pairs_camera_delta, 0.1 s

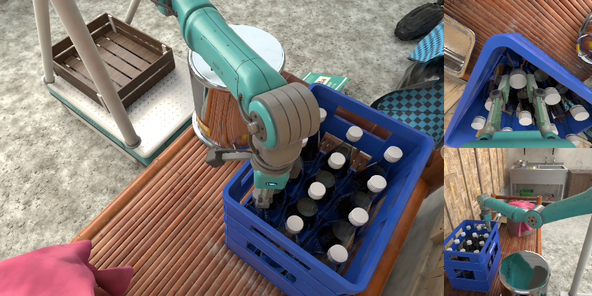R 79 88 581, -1 56 83, 3 -83 55, 29. Camera 867, -2 -53 -85

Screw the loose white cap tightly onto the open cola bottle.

position x=+3 y=-1 z=+5 rotation rx=-1.0 ry=+14.5 rz=+22.2 grip=-5
